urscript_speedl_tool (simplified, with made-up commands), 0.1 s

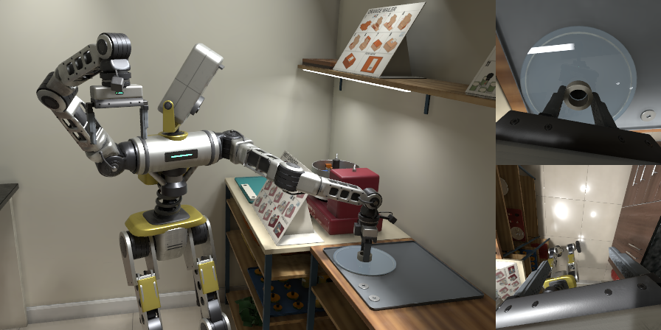R -304 231 1045, 0 100 0, -86 0 -52, 110. L 422 717 1404, 0 100 0, -10 0 -99, 47. Base. Camera 749, 1 27 96, 100 -2 0

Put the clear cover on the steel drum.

right: speedl(in_tool([0.000, 0.000, 0.000, 0.00, 0.00, 0.00]), a=5)
right: rq_move(0)
left: speedl(in_tool([-0.012, -0.020, -0.120, 0.00, 0.00, 0.00]), a=5)
left: rq_move(170)
set_base([0.000, 0.000, 0.00])
